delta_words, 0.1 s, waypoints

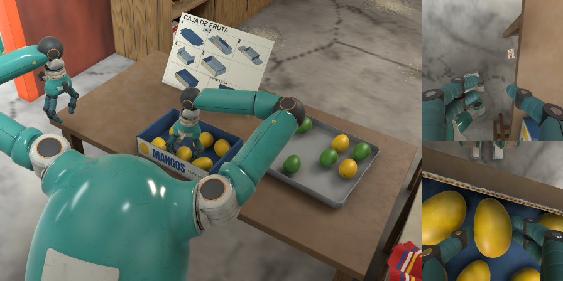R -46 1000 1105, -10 100 2, -96 -10 25, 49, tips 0 -34 146, 12 32 147, -12 33 147. L -438 885 1159, 0 100 -1, 56 1 83, 39, tips 0 29 145, 12 -27 146, -12 -27 146. Base. Camera 1839, 3 64 76, 100 -5 0

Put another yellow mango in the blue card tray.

R right 40 up 69 away 5 open 14t500493500i500508500m500507500 L right 0 tipaway 0 close 1t500500500i500500500m500501500 B500500500
